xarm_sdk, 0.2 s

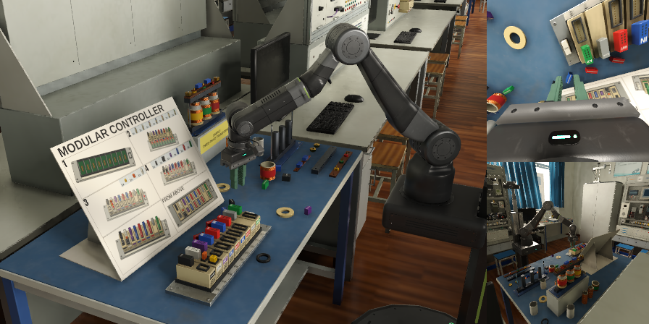R 592 287 141, 4 -1 -100, 28 96 0, 22. Base. Camera -96 1613 886, 41 -81 -41, -89 -45 -1
arm.set_servo_cartesian([592.4, 287.1, 141.3, 179.8, 2.6, 163.6])
arm.set_gripper_position(168)
base.move(0.0, 0.0, 0.0)

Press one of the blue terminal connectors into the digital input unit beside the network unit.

arm.set_servo_cartesian([638.2, 273.4, 120.4, 179.9, 0.9, 147.0])
base.move(0.1, 0.0, 0.0)
